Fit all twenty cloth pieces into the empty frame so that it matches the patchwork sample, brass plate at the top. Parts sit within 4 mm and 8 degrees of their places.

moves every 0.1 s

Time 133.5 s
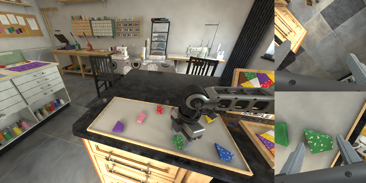C531 R542599315501600500530500405061e611537296 L422498242500600500409500459110e412478179 E477531

hold
R500501500
R500500500500500501481
hold
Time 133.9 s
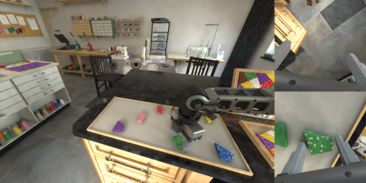C531 R542599315500600500530500405048e611537295 L422498242500600500409500459110e412478179 E477531

hold
hold
R500499500
R500494500500500499493
R500488500500500500504
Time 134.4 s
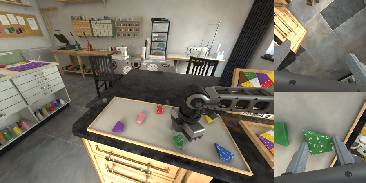C531 R542597315500600500530500405047e611537295 L422498242500600500409500459110e412478179 E477531

R499484500e500495500
R500484500e500495500
R500490500e500497501
Re500499500
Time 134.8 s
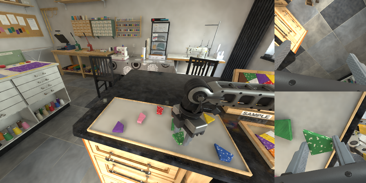C531 R542593315500600500530500405047e611536295 L422499242500600500409500459110e412478179 E477531

hold
hold
hold
hold
R507494501500497500500
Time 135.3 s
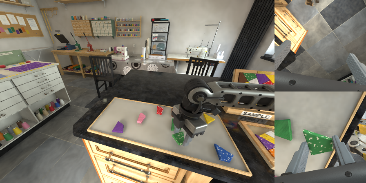C531 R542593315500600500531500405047e611536295 L422499242500600500409500459110e411478179 E477531

R517488503500493500500
R531487506500486500500
R545490508500480499500e520507460
R557492510500475499500e520512451 Le502502502
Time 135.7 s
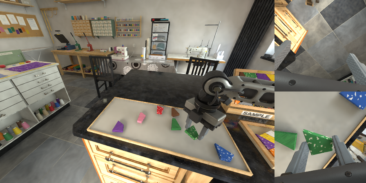C531 R558587318500600500552500415047e618536283 L422498242500600500409500459110e412478179 E477531

R565495510500472500500e516513449
R568497511500471500500
R568499511500470499500
R568500512500469499500
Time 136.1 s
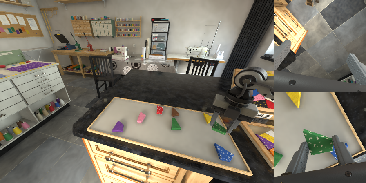C531 R587586324499600500583500445047e624541264 L422498242500600500409500459110e412478179 E477531

R569500512500470499500e502503480
R569500512501470499500e501503486
R568501512501470499500e500502496
R568503512500470499500e500499501
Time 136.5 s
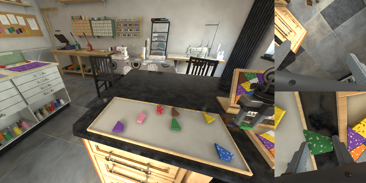C531 R616586329499600500599501486047e624542258 L422498242500600500409500459110e412478179 E477531

R567506512500470499500e499499508
R561509511501473498500
R552512510501476498500
R538515507500483498500
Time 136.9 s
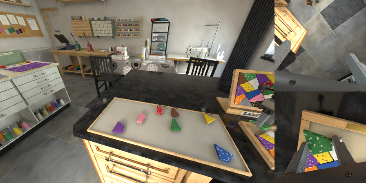C531 R641592333499600500597501523047e624541262 L422499242500600500409500459110e411478179 E477531

R523514506500490499500
R511509504500495499500
hold
hold
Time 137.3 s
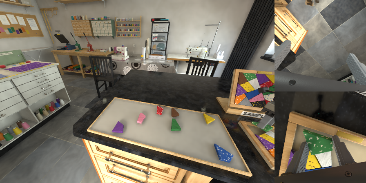C531 R645595334500600500596500529047e623540265 L422499242500600500409500459110e411478179 E477531

hold
R499502501
R499505501
R499506500
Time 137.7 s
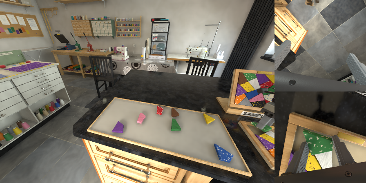C531 R645596334500600500596500529047e623540265 L422499242500600500409500459110e411478179 E477531

R500506500
R501507500
R502507500
R501504500
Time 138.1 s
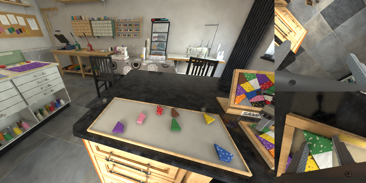C531 R645599334500600500596500529047e623541265 L422499242500600500409500459110e411478179 E477531

hold
hold
hold
R500500500500500500510
R500500500500500500507
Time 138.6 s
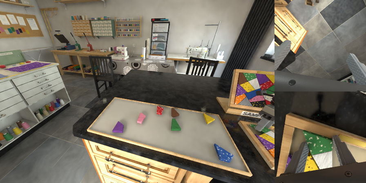C531 R645599334500600500596500529057e623540265 L422499242500600500409500459110e411478179 E477531

hold
hold
R500496500
R500489500e500503499
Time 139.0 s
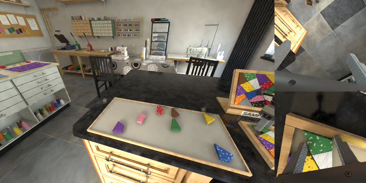C531 R645598334500600500596500529054e623540265 L422499242500600500409500459110e411478179 E477531

R496485500500499500500
R490486500
R478489500500498500500
R463492500500496500500
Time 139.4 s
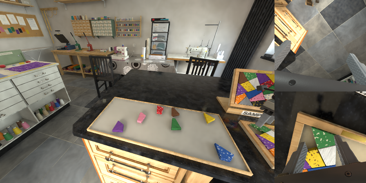C531 R640592334500600500595500531054e624540264 L422498242500600500409500459110e412478179 E477531

R450493501500495500500
R440494501500495500500e500503498
R435495501500494501500e500502502
R434495501500493501500e499499508
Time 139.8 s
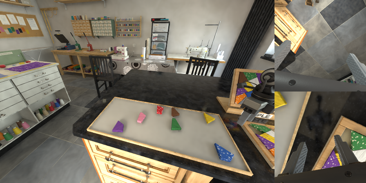C531 R616589334501600501592499539054e624540262 L422498242500600500409500459110e412478179 E477531

R434497500499494501518e498498515
R434497501500494501500e496498522
R434499501500494501500
R434499501500493501500
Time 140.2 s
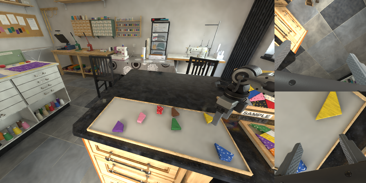C531 R587588334501600501588499547072e622539271 L422498242500600500409500459110e412478179 E477531

R434500501499493500500
R434500501499494500500
R434500501500494501500
R434501501500494501500
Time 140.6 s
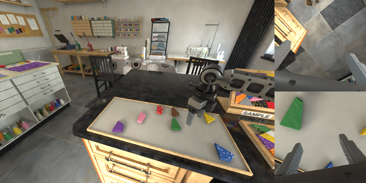C531 R559588334501600500583499555072e615536289 L422498242500600500409500459110e412478179 E477531

R434500501500493501500e468491547
R434500501500493501500e461488547
R435500501500494500500e456490545
R435502501500494500500
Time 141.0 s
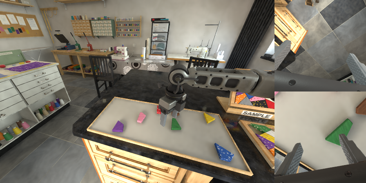C531 R530588334501600500578499563072e598532310 L422498242500600500409500459110e412478179 E477531

R435503500500494501500
R435504500500494501500
R434504501500493501500
R434505501501493501500e440498520
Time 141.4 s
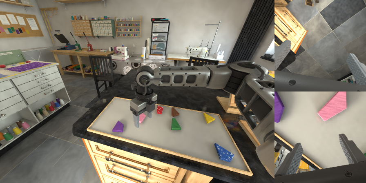C531 R502590333501600499571500570072e573531323 L422498242500600500409500459110e412478179 E477531

R439506501501494501500
R446507501500495500500
R457508501500496500500
R472508502501497501500
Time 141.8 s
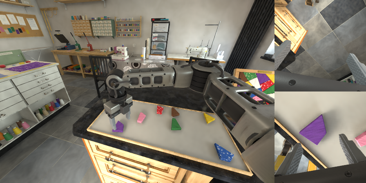C531 R478593333501600499566500575072e550532327 L422498242500600500409500459110e412478179 E477531

R486506502501498501500
R495503501
hold
hold
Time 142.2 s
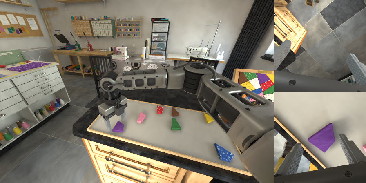C531 R475594333500600500564500577072e546533327 L422498242500600500409500459110e412478179 E477531

hold
hold
R500507501
R500514501
R500514500
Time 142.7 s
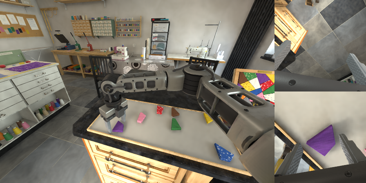C531 R475598333500600500564500577072e546535327 L422498242500600500409500459110e412478179 E477531

R500509500
R500504500
hold
hold
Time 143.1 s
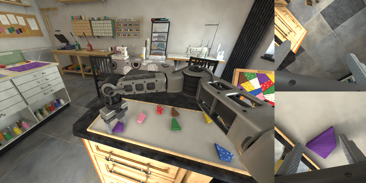C531 R475600333500600500564500577072e546536327 L422498242500600500409500459110e412478179 E477531

R501500500500500500481
hold
hold
hold
R499496500500500500493
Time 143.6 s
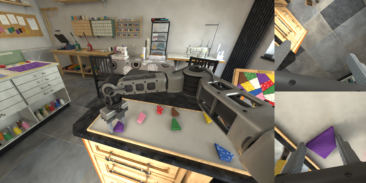C531 R475600333500600500564500577058e546536327 L422498242500600500409500459110e412478179 E477531

R500490500500500500504
R500486500
R500484500
R500487500
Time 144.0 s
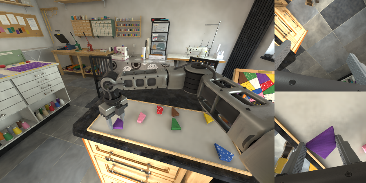C531 R475594333500600500564500577058e546533327 L422498242500600500409500459110e412478179 E477531

R500493500
hold
hold
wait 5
R507496499
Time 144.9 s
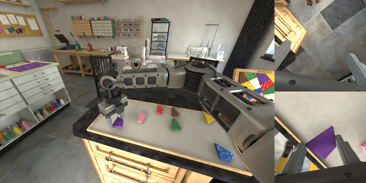C531 R475593333500600500564500577058e546533327 L422498242500600500409500459110e412478179 E477531

R516492498500499500500
R530491499500498500500
R543492498499497500500
R554493498499496500500
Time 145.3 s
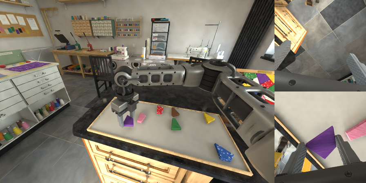C531 R490589333500600500562500579058e559531327 L422498242500600500409500459110e412478179 E477531

R561494497500496500500
R564495496500496500500e560497479
R564496496499495499500
R564497497499495499500
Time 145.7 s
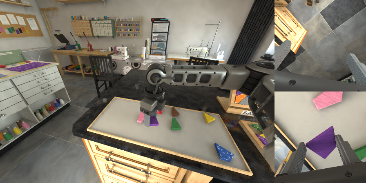C531 R517587332500600500556500583058e585530318 L422498242500600500409500459110e412478179 E477531

R565498497500495499500
R565498497500496499500
R564499497499496499500
R564500497499495500500
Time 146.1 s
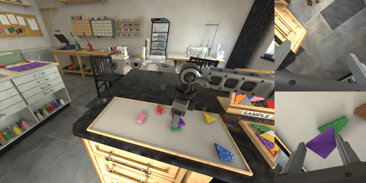C531 R545586331500600500550500586058e607534301 L422498242500600500409500459110e412478179 E477531

R564500497500495500500
R564500497500496499500
R564500497500496499500
R564500497500495499500
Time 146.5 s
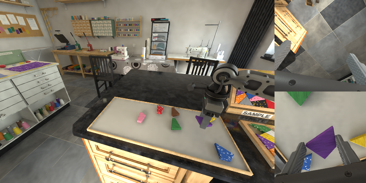C531 R573586330500600500544500590058e620537279 L422498242500600500409500459110e412478179 E477531

R564500497500495499500e510510459
R564500497500495499500
R564501497500496500500
R564502497500496499500
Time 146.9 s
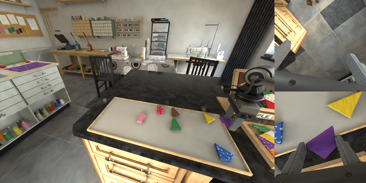C531 R601587329499600500539500592058e624541262 L422499242500600500409500459110e412478179 E477531

R564503497500495499500e501504483
R564504498500495499500e501503487
R564505498500495500500e500502492
R564506498500495499500e500500500
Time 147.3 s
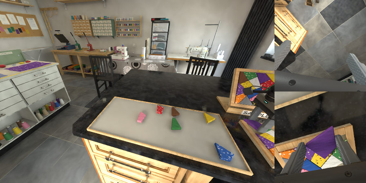C531 R629588328499600500532500595058e624542256 L422498242500600500409500459110e412478179 E477531

R562507498500495499500e500497506
R557509498500496499500e500497510
R549509499501497499500e499499511
R535509500500497499500
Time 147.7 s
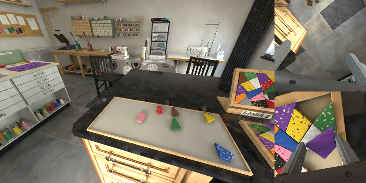C531 R652592327499600500527500596058e624541260 L422498242500600500409500459110e412478179 E477531

R521508501
R509505501
R502502502
hold
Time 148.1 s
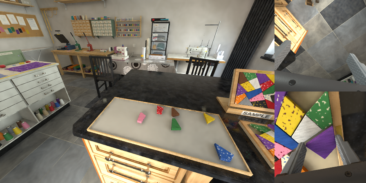C531 R655594327500600500525500597058e624541262 L422499242500600500409500459110e412478179 E477531

hold
R500500500
hold
R500501500
R500503500
R501505500
R501505500
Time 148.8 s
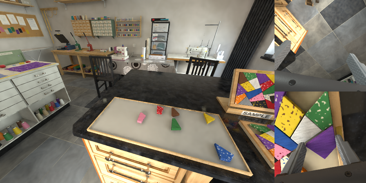C531 R656596327500600500526500597058e624541262 L422499242500600500409500459110e412478179 E477531

R500505501
R498505501
R498503501
hold
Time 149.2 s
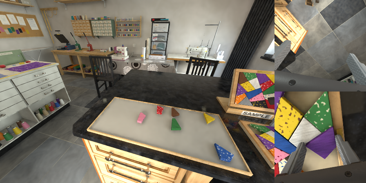C531 R655597327500600500526500597058e624541263 L422499242500600500409500459110e412478179 E477531

hold
hold
R500500500501500500510
R500500500501500500507
R500500500500500500500
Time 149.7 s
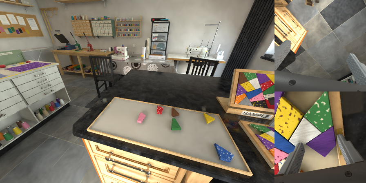C531 R655597327500600500526500597065e624541262 L422499242500600500409500459110e412478179 E477531

hold
R500497500
R500489500
R496485501500501500500
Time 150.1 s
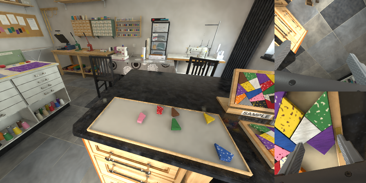C531 R655594327500600500526500597065e624541262 L422499242500600500409500459110e412478179 E477531

R490486503500503500500
R479488507500507500500
R465490513500513500500
R452492518500517500500e499504503
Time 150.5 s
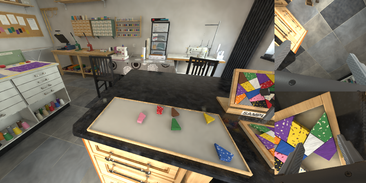C531 R643590331500600500539500592065e624540262 L422499242500600500409500459110e412478179 E477531

R443494521500520500500
R438495522500522500486
R437497522500523501500
R437498523500523501500
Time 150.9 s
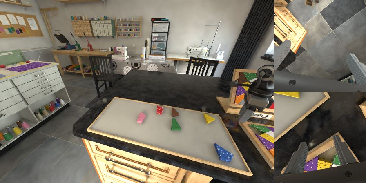C531 R617588340501600500566499575051e623540267 L422499242500600500409500459110e412478179 E477531

R437500523500523501500
R437500523500523501500
R438500522500523501500
R438500522500523500500
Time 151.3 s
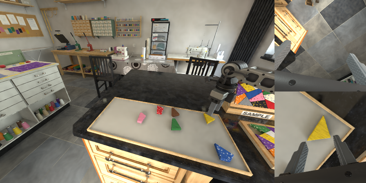C531 R589588350500600500587500548051e619537282 L422499242500600500409500459110e412478179 E477531

R437500522500523500500
R437501523501522500500
R438502523501522501500
R438503522500523501500e466494541
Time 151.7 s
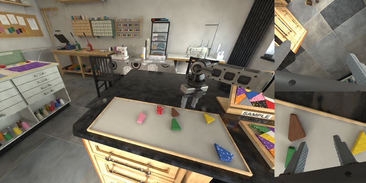C531 R562589359500600500599500517051e608535300 L422499242500600500409500459110e412478179 E477531

R438505522500523500500e461492540
R441507522501521500500
R447508519501519500500
R459510514500515501500
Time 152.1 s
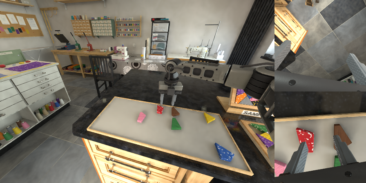C531 R538591367501600500599499487051e590532315 L422498242500600500409500459110e412478179 E477531

R473511509500510501500
R486509505501506500500
R495504502501502500500
hold
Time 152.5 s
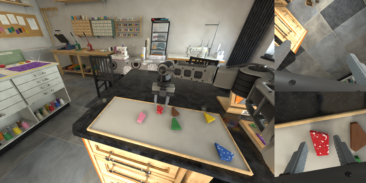C531 R532594369500600500598500480051e584533319 L422498242500600500409500459110e412478179 E477531

hold
hold
R501507501
R501514501
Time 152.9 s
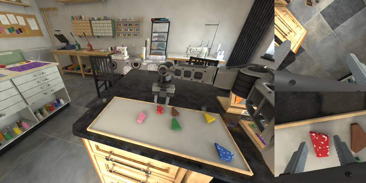C531 R532596369500600500598500480051e584533319 L422498242500600500409500459110e412478180 E477531

R501514500
R500509500
hold
hold
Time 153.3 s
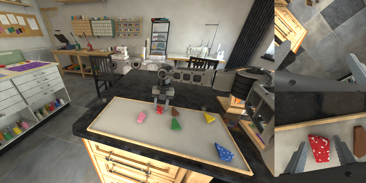C531 R532599369500600500598500480051e584535319 L422498242500600500409500459110e412478179 E477531

R500500500500500500481
hold
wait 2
R500499500500500500494
R500494500
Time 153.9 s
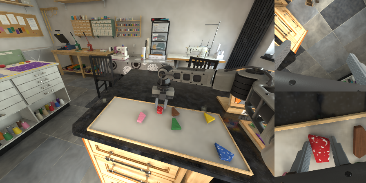C531 R532599369500600500598500480037e584535319 L422498242500600500409500459110e412478179 E477531

R500487500
R500484500
R500484500
R500490500
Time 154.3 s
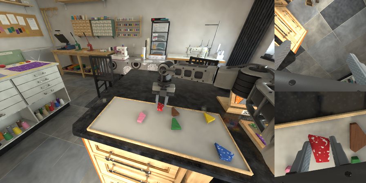C531 R532593369500600500598500480037e584533319 L422498242500600500409500459110e412478179 E477531

hold
hold
R506495497500497500500
R514490494500493500500
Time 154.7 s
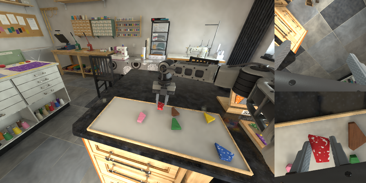C531 R533591369500600500598500482037e585532318 L422498242500600500409500459110e412478179 E477531

R526489489500486500500
R538491483499479500500
R548493479499474500500
R554495476500471500500
